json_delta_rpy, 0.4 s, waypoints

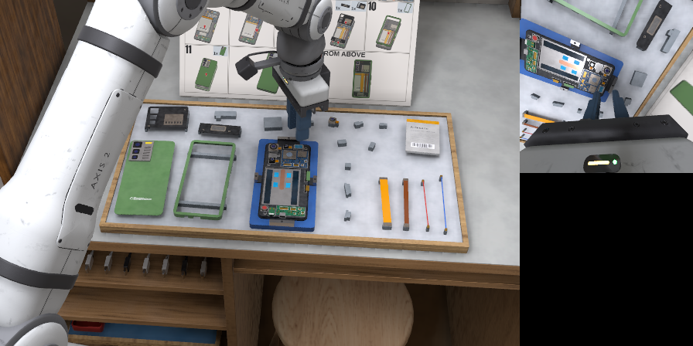R 630 -219 65, 0 0 -100, 83 56 0, 22. Base. Camera -281 -346 912, 68 14 -72, 19 -98 -1

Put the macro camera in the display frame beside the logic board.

{"arm": {"position": {"x": 44.8, "y": -32.4, "z": -4.1}, "rotation": {"roll": 0.0, "pitch": 0.0, "yaw": 29.5}}}
